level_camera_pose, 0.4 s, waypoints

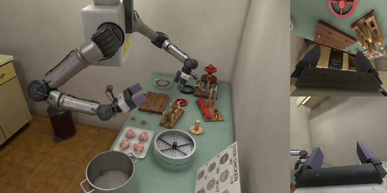R -22 500 812, 85 -49 19, 17 -9 -98, 94. L 230 764 1346, -46 89 -4, 8 0 -100, 94. Base. Camera 1757, 0 54 84, 100 0 0
R495625453585451519517491402094 L557691587454589496508500400094 B500500500

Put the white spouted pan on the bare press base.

L547701621439578490515500401094
